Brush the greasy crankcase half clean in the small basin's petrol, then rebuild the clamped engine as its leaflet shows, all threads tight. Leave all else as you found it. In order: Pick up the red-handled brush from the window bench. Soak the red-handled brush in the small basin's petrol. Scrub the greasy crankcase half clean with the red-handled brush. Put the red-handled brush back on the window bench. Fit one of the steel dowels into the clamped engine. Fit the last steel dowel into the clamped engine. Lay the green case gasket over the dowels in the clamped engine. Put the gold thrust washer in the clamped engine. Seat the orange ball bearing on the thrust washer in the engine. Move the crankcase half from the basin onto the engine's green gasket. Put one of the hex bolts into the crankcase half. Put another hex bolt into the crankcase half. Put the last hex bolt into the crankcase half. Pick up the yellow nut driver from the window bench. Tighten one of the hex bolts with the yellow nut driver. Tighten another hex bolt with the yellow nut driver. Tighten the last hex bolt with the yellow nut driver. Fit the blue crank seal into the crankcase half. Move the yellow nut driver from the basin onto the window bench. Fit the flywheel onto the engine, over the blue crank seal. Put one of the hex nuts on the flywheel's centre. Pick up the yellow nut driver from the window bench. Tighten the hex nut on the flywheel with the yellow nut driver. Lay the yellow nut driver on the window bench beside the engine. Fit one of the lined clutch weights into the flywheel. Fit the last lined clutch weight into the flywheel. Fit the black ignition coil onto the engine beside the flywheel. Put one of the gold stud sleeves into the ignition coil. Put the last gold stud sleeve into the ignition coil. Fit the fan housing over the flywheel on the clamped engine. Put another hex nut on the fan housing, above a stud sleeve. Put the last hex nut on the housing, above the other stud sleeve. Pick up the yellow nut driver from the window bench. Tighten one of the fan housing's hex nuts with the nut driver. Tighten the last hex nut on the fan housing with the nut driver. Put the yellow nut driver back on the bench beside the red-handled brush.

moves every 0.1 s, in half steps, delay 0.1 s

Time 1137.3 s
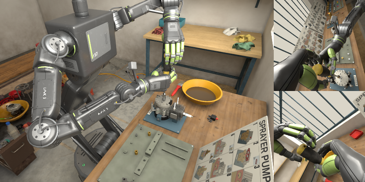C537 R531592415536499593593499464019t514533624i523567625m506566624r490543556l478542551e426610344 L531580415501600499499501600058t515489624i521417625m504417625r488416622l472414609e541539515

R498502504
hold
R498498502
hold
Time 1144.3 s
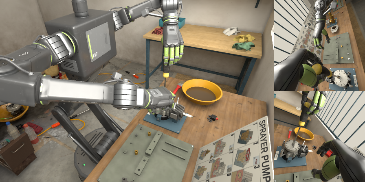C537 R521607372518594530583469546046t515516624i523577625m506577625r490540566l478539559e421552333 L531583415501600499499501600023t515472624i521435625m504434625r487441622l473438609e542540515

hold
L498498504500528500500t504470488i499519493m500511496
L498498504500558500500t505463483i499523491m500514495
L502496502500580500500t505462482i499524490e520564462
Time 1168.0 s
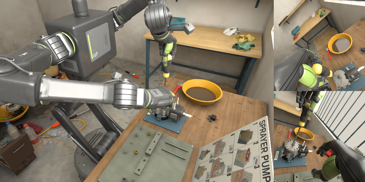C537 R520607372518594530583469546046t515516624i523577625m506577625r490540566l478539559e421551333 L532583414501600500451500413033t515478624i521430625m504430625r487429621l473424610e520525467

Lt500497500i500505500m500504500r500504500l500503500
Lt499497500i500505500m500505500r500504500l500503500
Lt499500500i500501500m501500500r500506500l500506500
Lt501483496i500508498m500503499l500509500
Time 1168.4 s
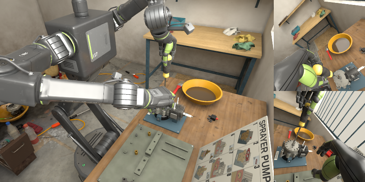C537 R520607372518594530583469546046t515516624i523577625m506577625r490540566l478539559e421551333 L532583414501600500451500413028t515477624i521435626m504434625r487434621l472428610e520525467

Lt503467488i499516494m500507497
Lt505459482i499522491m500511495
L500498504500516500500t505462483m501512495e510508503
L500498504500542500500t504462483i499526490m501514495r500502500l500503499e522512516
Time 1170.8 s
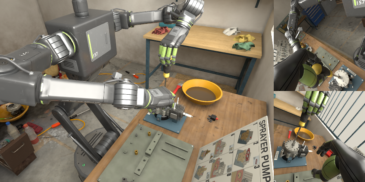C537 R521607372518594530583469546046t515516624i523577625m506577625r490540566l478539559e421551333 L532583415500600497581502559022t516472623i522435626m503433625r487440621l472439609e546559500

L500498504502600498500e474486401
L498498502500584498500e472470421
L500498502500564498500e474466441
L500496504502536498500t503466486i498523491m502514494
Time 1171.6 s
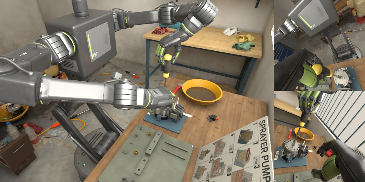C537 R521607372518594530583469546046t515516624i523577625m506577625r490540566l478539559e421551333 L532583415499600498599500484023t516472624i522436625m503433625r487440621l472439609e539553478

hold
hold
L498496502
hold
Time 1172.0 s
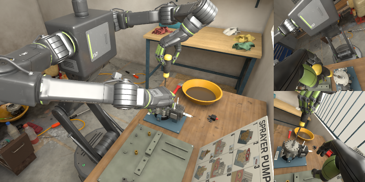C537 R520607372518594530583469546046t515516624i523577625m506577625r490540566l478539559e421551333 L532583415500600498599500484023t516473624i521436625m503434625r487440621l472439609e539553478

L498496504
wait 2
Lt501479494i499513496m501509497
Lt500493498i500505499m501503499
Lt500501500i500499500m500499500r500499500l500499500
Lt500503500i500497500m500497500r500496500l500496500
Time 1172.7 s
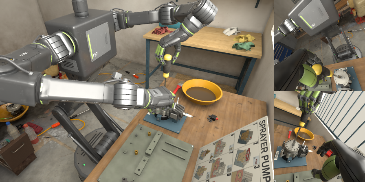C537 R521607372518594530583469546046t515516624i523577625m506577625r490540566l478539559e421551333 L531583415500600498599500484025t516474624i522435626m503433626r487440621l472439609e539553477

Lt500505500i499495500m500495500r500494500l500494500
Lt500511500i499488500m501488500r500487500l499484500
Lt500509500m501492500r500488500l500487500
Lt500504500i500494499r500490500l501490500
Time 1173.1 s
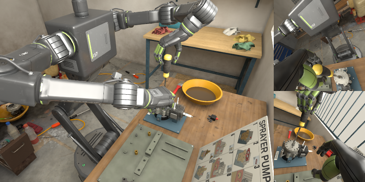C537 R520607372518594530583469546046t515516624i523577625m506577625r490540566l478539559e421551333 L531583415500600498599500484043t515482624i521425626m503423626r487430621l472426609e539553477

Lm500501499l501496500
hold
hold
L498498504500494500500
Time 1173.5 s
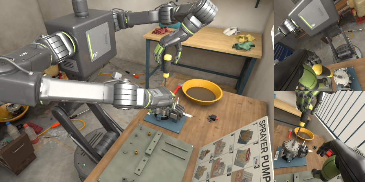C537 R521607372518594530583469546046t515516624i523577625m506577625r490540566l478539559e421551333 L531583415500600498599500484046t515484624i521422625m504423625r487423621l473420609e539553477

L498498504500484500500
L498500504500460500500e512498535
L498500504500432500500
L498496504500414500500
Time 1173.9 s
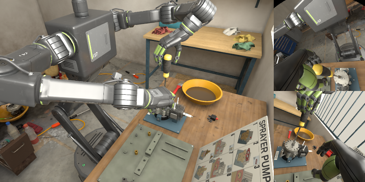C537 R521607372518594530583469546046t515516624i523577625m506577625r490540566l478539559e421551333 L531583415500600499600500506046t515484624i521422625m504423625r487423621l473420609e541553482

L496496502500404500500e517488586
L496498502500402500500
L496498502500402500500
L496496500498400500500e494462574
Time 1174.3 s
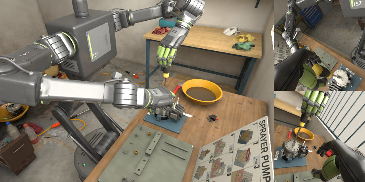C537 R521607372518594530583469546046t515516624i523577625m506577625r490540566l478539559e421552333 L531583415501600500571499571046t515484624i521422625m504423625r487423621l473420609e545551500

L496496500498400500500
L496498500498406500500e474428542
L498498502498412500500
L500496502498414500500e463422504
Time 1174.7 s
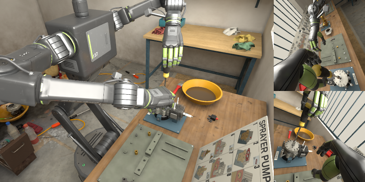C537 R521607372518594530583469546046t515516624i523577625m506577625r490540566l478539559e421552333 L531583414501600501505499600046t515484624i521422625m504423625r487423621l473420609e541539513

L498498502498414500500
L498498502500412500500
L500498502500406500500e453432445
L502498500500402500500
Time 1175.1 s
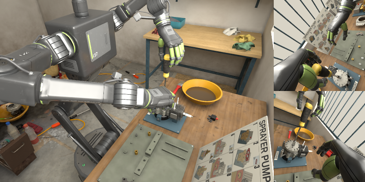C537 R521607372518594530583469546046t515516624i523577625m506577625r490540566l478539559e421552333 L530583414501600500443500582046t515484624i521422625m504423625r487423621l473420609e533523510

L500498500500400500500e446448416
L500498502500398498500
L500496502500400498500
L500498504502400500500e453490411
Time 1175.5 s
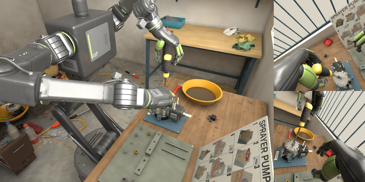C537 R520607372518594530583469546046t515516624i523577625m506577625r490540566l478539559e421551333 L531583413501600500402501520046t515484624i521422625m504423625r487423621l473420609e521511493

L500498504502400500500
L498498502500402500500e500542422
L498498502500402500500e537578431
L500500504500410502500e544588442
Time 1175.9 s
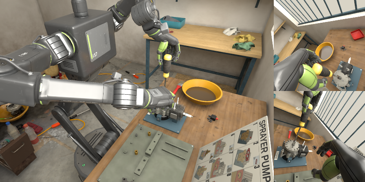C537 R520607372518594530583469546046t515516624i523577625m506577625r490540566l478539559e421551333 L531583413501600500415501447046t515484624i521422625m504423625r487423621l473420609e515513476

L500500504500424502500
L497500506502448502500
L495498506502476500500
L496500504500494500500
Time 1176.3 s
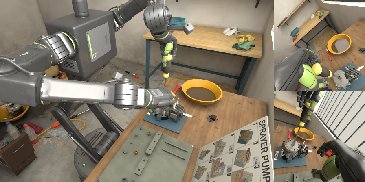C537 R521607372518594530583469546046t515516624i523577625m506577625r490540566l478539559e421551333 L532583414501600501450501413046t515484624i521422625m504423625r487423621l473420609e520525467

hold
hold
hold
hold
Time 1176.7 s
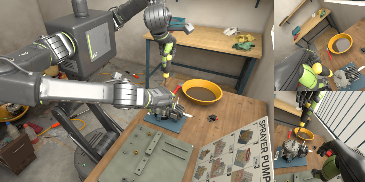C537 R520607372518594530583469546046t515516624i523577625m506577625r490540566l478539559e421551333 L531583414501600501451501413046t515484624i521422625m504423625r487423621l473420609e520526466

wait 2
L500498504t500495500i500504500m500504500r500505500l500506500
hold
Lt500495500m500504500r500505500l500505500
Lt500496500i500503500m500504500r500504500l500505500
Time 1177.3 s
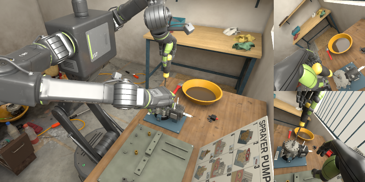C537 R520607372518594530583469546046t515516624i523577625m506577625r490540566l478539559e421551333 L531583413501600501451501413040t515480624i521425625m504426625r487427621l473425609e520526466

Li500503500m500504500r500504500l500505500
Lt499497500i500503500m500504500r500504500l500505500
Lt499497500i500503500m500504500r500504500l500505500
Lt500496500i500503500m500504500r500504500l500505500
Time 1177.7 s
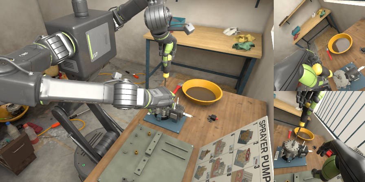C537 R521607372518594530583469546046t515516624i523577625m506577625r490540566l478539559e421551333 L531583413501600501451501413032t515477624i521429625m504431625r487432621l472431609e520526466

Lt500501500i500503500m500499500r500504500l500505500
Li500503501r500504500l500505500
Lt500494499i500501500m501502500r500501500l500498500
Lt502477494i500508498m501507499
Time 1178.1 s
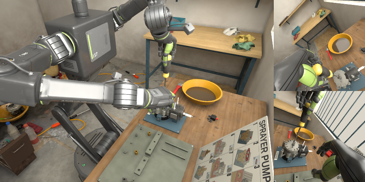C537 R520607372518594530583469546046t515516624i523577625m506577625r490540566l478539559e421551333 L531583414501600501451501413031t515477624i521432625m503431625r487437621l472437609e520526466

Lt503472492i500511497m500508498
Lt503473491i500514496m500509497
L498498504500512500500t502473490i499515495m501511496
L498500504500536500500t502472490i499518495m501513496r500502500l500502500e518510516
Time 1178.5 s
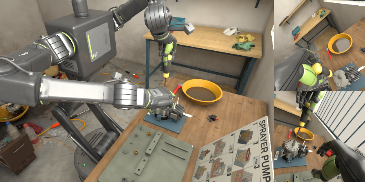C537 R521607372518594530583469546046t515516624i523577625m506577625r490540566l478539559e421551333 L531583414501600501451501413026t516472624i521431625m503431626r487437621l472434609e520526466

L498498504500562500500
L500498504500584500500t502470488i499518494e509470547
L499500506500596500500t503466485i499520493m501514495e508460561
L497500506500600500500t502469488i499518494m501513495
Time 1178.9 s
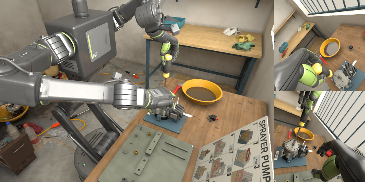C537 R521607372518594530583469546046t515516624i523577625m506577625r490540566l478539559e421551333 L532583413501600501418501442025t516472624i522432625m504432626r487438621l472436609e523523473

L496500504500602502500t503466486i499520493m501514495
L498500504500602502500t503463483i498522492m501515494
L499500506500602500500t504461481i498523491m501516493
L497500506498600500500m501516494
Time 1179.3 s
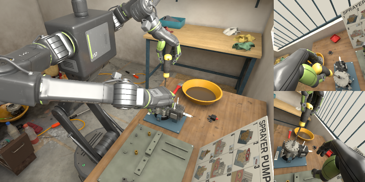C537 R520607372518594530583469546046t515516624i523577625m506577625r490540566l478539559e421551333 L531583414501600500401501516025t516471624i522432625m504432626r487439621l472436609e531523490

L497500506498600502500
L497500506500602500500t503462482e532556576
L499500506500598500500
L500500504500592502500
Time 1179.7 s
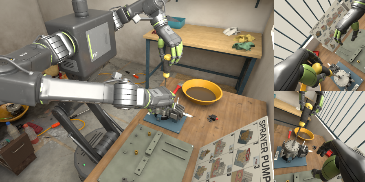C537 R521607372518594530583469546046t515516624i523577625m506577625r490540566l478539559e421551333 L531583414502600499441502581024t516471624i521431625m503432626r487439621l472436609e539533509

L502500504500590502500
L502500502500590502500e527590495
L500500504500592502500e525596472
L500500504500596500500
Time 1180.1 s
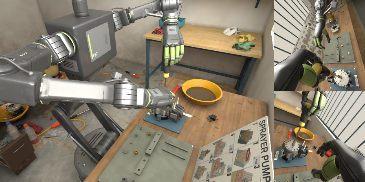C537 R521607372518594530583469546046t515516624i523577625m506577625r490540566l478539559e421552333 L531583415502600499507501600024t516471624i521431625m503432626r487439621l472436609e544549513

L500498502500600500500
L500498502502602500500
L500498502500604500500e491504413
L500498502500604500500
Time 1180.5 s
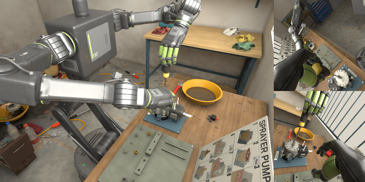C537 R521607372518594530583469546046t515516624i523577625m506577625r490540566l478539559e421551333 L532583415501600498573501568024t516471624i521431625m503432626r487439621l472436609e546560500

L500498502502600498500e472478403
L498498504502586498500e470468419
L498498504502568498500t502462482i499524491m502517493e470462439
L500498504500540498500
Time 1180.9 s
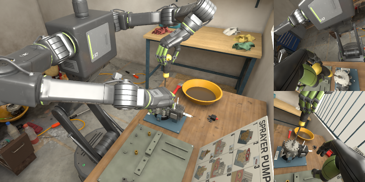C537 R520607372518594530583469546046t515516624i523577625m506577625r490540566l478539559e421552333 L531583415499600498600501502024t516471624i521431625m503432626r487439621l472436609e541556482

L500498504500514498500t501464484i499523492m501516493
Lt499472489i499519494m500514494
L500498504t499474491i498517495
Lm501514495
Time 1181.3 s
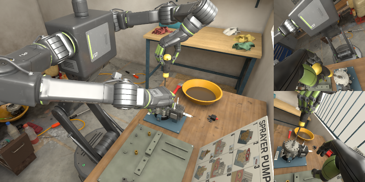C537 R521607372518594530583469546046t515516624i523577625m506577625r490540566l478539559e421551333 L532583415499600498599500484025t515471624i522432625m503432626r487439621l472436609e539553477

Lt500478493i499514496m501511496
Lt501491498i500505499m501504499
Lt501500500i501499500m500499500r500499500l500499500
Lt501502500i501496500m500497500r500497500l500497500
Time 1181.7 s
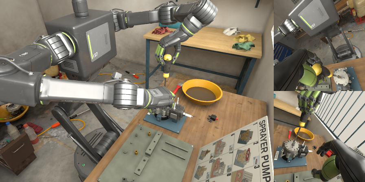C537 R520607372518594530583469546046t515516624i523577625m506577625r490540566l478539559e421551333 L532583415500600499599500484026t514473624i521432625m503432626r487439621l472436609e539553477

Lt500503499i500495500m500495500r500494500l500494500
Lt500512499i500488500m500489499r500486500l500487500
Lt500510500i499492500m501493500l500488500
Li499498500m501497500r500491500
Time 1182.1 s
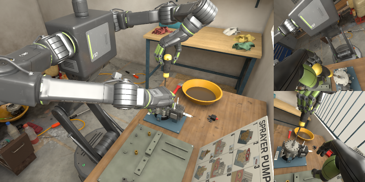C537 R521607372518594530583469546046t515516624i523577625m506577625r490540566l478539559e421551333 L532583415500600499599500484039t515478624i522425625m503425626r487431621l472428609e539553477

Lt500501500
L500498504500494500500i500502500m500501500
L500498504500486500500t500499500
L498498504500462500500
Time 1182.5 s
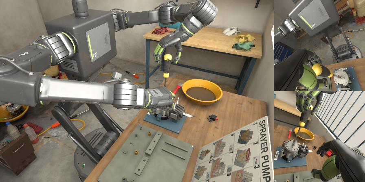C537 R520607372518594530583469546046t515516624i523577625m506577625r490540566l478539559e421551333 L532583415500600499599500484048t515484624i521422625m504422626r487422621l472421609e539553478

L496498504500436500500e520496560
L496498504500416500500
L498498504500404500500
L496498502498402500500e513488590
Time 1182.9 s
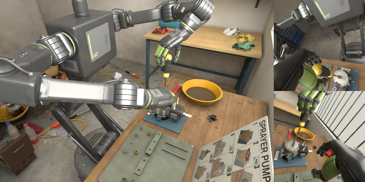C537 R521607372518594530583469546046t515516624i523577625m506577625r490540566l478539559e421551333 L531583415501600500596499529046t515484624i521422625m504422626r487422621l472421609e543552490

L496498500498400500500
L496498500500400500500e494462574
L498498502500402500500
L498496502498406500500e473428544
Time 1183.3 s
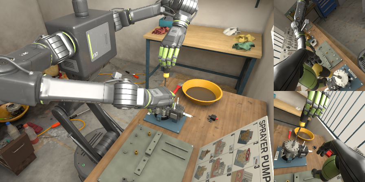C537 R521607372518594530583469546046t515516624i523577625m506577625r490540566l478539559e421551333 L531583414501600501549499587046t515484624i521422625m504422626r487422621l472421609e544547508

L498498502498412500500
L498498502498414500500
L498498500498414500500e459422484
L500498500500412500500
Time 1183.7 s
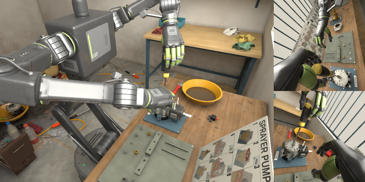C537 R520607372518594530583469546046t515516624i523577625m506577625r490540566l478539559e421552333 L531583414501600500483500599046t515484624i521422625m504422626r487422621l472421609e538531514

L500498502500406500500
L500498502500402500500e447438430
L500496502500400498500
L500496502500400498500
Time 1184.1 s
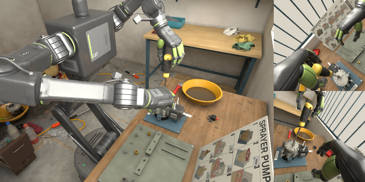C537 R521607372518594530583469546046t515516624i523577625m506577625r490540566l478539559e421552333 L531583414500600500423500564046t515484624i521422625m504422626r487422621l472421609e527515504

L500498502500400500500e449474406
L500498502502400500500
L500498502502400500500
L498500502500400500500e498540421
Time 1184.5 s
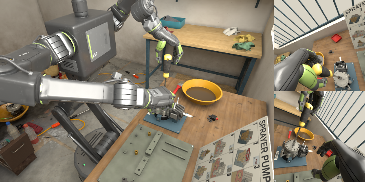C537 R520607372518594530583469546046t515516624i523577625m506577625r490540566l478539559e421551333 L532583413501600500400501493046t515484624i521422625m504422626r487422621l472421609e516509485

L498500504500402500500e531572431
L498500504500408502500e542586442
L499500506502422502500e529570455
L497500506502446502500
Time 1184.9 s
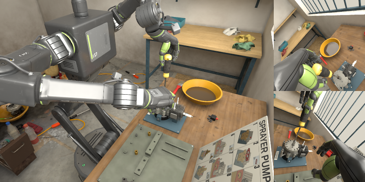C537 R521607372518594530583469546046t515516624i523577625m506577625r490540566l478539559e421551333 L532583413501600499431500428046t515484624i521422625m504422626r487422621l472421609e519521470

L496498504500474500500
hold
hold
hold
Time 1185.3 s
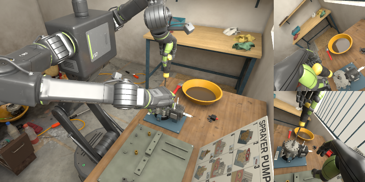C537 R520607372518594530583469546046t515516624i523577625m506577625r490540566l478539559e421551333 L531583414501600500451501413046t515484624i521422625m504422626r487422621l472421609e520526466

Lt500496500i500505500m500506500r500505500l500505500
hold
Lt500496500i500505500m500506500r500505500l500505500
Lt500497500i500505500m500506500r500505500l500505500
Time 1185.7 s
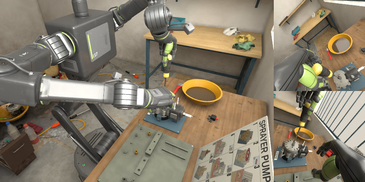C537 R521607372518594530583469546046t515516624i523577625m506577625r490540566l478539559e421551333 L532583414501600500451501413039t515481624i521426625m504427626r487426621l472425609e521526466

Lt500497500i500505500m500506500r500505500l500505500
Lt500497500i500505500m500506500r500505500l501505500
Lt500496500i500505500m500506500r500505500l501505500
Lt500496500i500505500m500506500r500505500l500505500
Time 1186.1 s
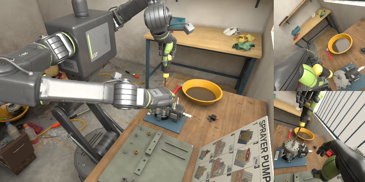C537 R520607372518594530583469546046t515516624i523577625m506577625r490540566l478539559e421551333 L531583414501600500451501413029t515477624i521432625m504434626r487432621l472431609e521526466

Lt499500500i500501500m500501499r500506500l500506500
Lt501487497i500506498m500503498r500506500
Lt503470490i499514495m500507496l500503500
Lt505458482i499521492m501512495
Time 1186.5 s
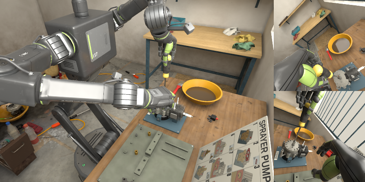C537 R520607372518594530583469546046t515516624i523577625m506577625r490540566l478539559e421551333 L532583414501600500451501413026t515476624i521435625m504437625r487439621l472438609e521526466

L498498504500510500500t503466486i499519493m501511495
L498498504500532500500t502473490i499518494m501511496r500501500l500502500e515508514
L498498504500558500500
L500500504500582500500e509472545
